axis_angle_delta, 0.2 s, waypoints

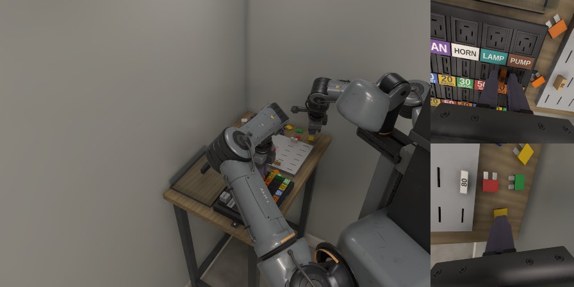R 672 -294 58, 28 -21 -94, 75 -56 35, 0. L 545 37 73, 0 0 -100, 51 -86 0, 19. Base. Camera -190 503 948, 72 -28 -64, -42 -91 -7

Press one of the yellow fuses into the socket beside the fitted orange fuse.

right position: -0.1 -1.7 -0.4; rotation: 0.56 0.72 -0.41 16.9; gripper: 4.0
left position: 1.5 -4.0 4.0; rotation: -0.85 -0.08 -0.52 15.1; gripper: 2.2
base: 0.0 0.0 0.0
